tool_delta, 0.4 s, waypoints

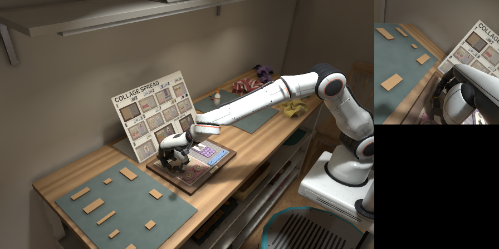R -38 761 837, 0 100 0, -83 0 56, 0, tips 23 52 155, 27 80 157, 10 64 89, -14 61 79, -31 60 72. Base. Camera 790, 1 54 84, 100 -3 0

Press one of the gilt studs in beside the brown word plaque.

R500500498500500500501t501497500i500503500m500500500r500500500l501500500 B500500500
